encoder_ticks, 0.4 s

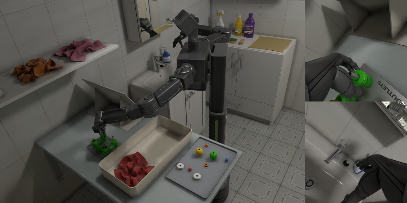R joints 92 131 -82 127 -100 64 -155, 273 -536 207, 0 0 -100, 90 -43 0, 81, tips 13 -10 103, 18 89 104, 3 90 105, -11 90 102, -24 88 86. L joints 84 71 -102 72 122 -46 -52, 538 459 55, -3 2 -100, -80 59 3, 38, tips 12 -14 105, 20 -65 105, 5 -65 105, -8 -35 48, -19 -35 43. Torso joints 743. Base. Camera -204 1449 1038, 30 -78 -55, -95 -29 -11
3093,3534,1111,3497,907,2774,287,81,13,-10,103,18,89,104,3,90,105,-11,90,102,-24,88,86,3002,2861,883,2862,3440,1522,1458,38,12,-14,105,20,-65,105,5,-65,105,-8,-35,48,-19,-35,43,743,0,0,2048

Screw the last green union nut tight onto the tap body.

3093,3533,1112,3497,906,2775,288,81,13,-10,103,18,89,104,3,90,105,-11,90,102,-24,88,86,3124,2907,736,3097,2791,1612,2524,42,12,-11,105,20,-66,105,5,-65,106,-8,-35,51,-19,-34,44,743,0,0,2048
